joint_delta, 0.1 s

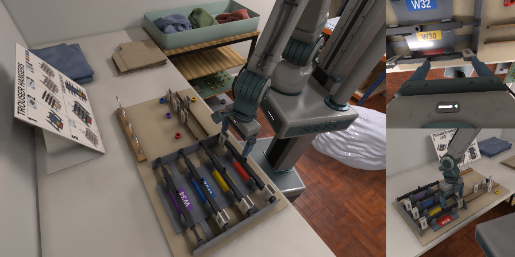R joints -37 24 3 126 -4 31 26, 367 246 117, 0 -3 -100, 29 -96 3, 104. Torso joints 522. Base. Camera 602 630 647, -16 -64 -75, -98 20 4

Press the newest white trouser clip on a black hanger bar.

R487517497500495482515500 B500500500
